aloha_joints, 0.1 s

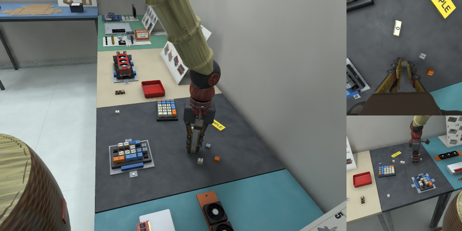R joints -8 28 36 82 0 33 -55, 621 80 28, 0 0 -100, 89 -45 0, 14. Torso joints 244. Camera 349 -346 552, 31 72 -62, 93 -37 5
[-0.133, 0.496, 0.636, 1.423, -0.003, 0.579, -0.967, 0.11, 0.244]

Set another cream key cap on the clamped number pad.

[-0.134, 0.489, 0.636, 1.428, -0.004, 0.580, -0.966, 0.08, 0.244]
